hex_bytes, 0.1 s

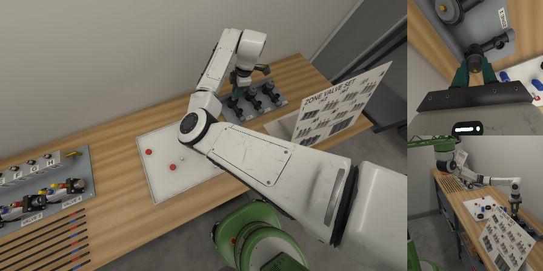R 153 518 426, 0 100 0, 14 0 -99, 31. Base. Head -28 68. Camera 629, 0 93 37, 100 0 0

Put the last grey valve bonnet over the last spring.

7FB7FD829800800800FED800800800800800
